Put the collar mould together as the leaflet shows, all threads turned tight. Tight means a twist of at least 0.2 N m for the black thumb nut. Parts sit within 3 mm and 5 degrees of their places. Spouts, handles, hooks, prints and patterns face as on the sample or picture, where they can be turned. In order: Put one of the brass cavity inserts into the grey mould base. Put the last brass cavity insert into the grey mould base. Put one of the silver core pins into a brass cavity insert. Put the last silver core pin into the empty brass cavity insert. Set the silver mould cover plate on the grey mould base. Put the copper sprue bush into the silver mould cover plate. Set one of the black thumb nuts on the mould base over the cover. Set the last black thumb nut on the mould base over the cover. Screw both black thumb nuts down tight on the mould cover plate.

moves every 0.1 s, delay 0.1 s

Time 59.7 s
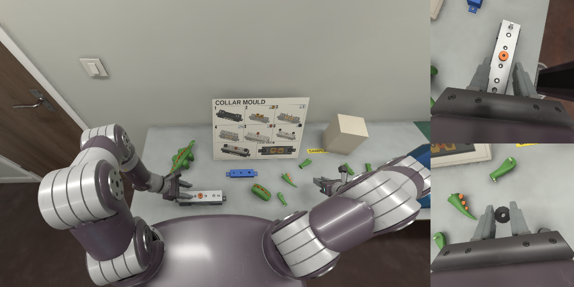C555 R627707341494575566599499510028e611598293 L472702325567574512518500402042e435591311

R465465496500492501500 L465495506500469499500
R453478495501490501500 L464495510501469499500
R446490495501488501500 L464495515501469500500
R443497495500487501500 L466495521501469500500
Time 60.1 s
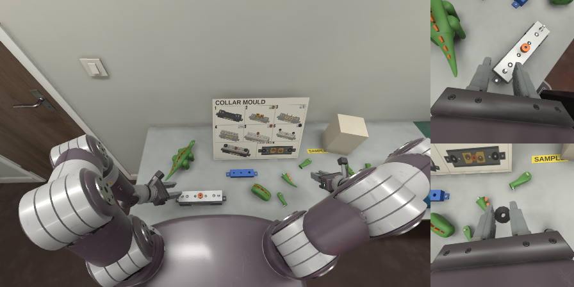C555 R614692340487575565598499520028e604582293 L457699328555572542561500421042e426589301

R443499494500487501500 L467495526501470499500
R443500493500488501500 L470496527501473500500
R442500493500488501500 L475497524501477500500
R443499493500487500500 L482497520501483500500
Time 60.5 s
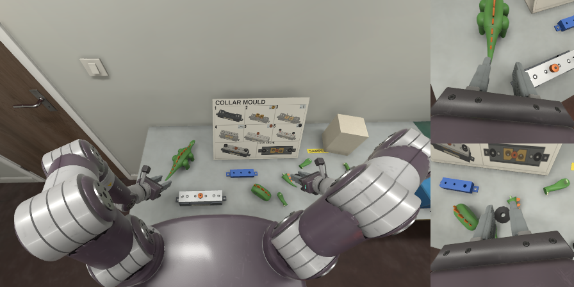C555 R589692338476575561593500537028e596580297 L443698338533571562589500453042e427588298

R444499493500487500500 L489498514500489500500
R444499493501488501500 L494499508500494500500
R444499492501488501500 L497499503
R444499492500487501500e469501519 L499499500501499500500
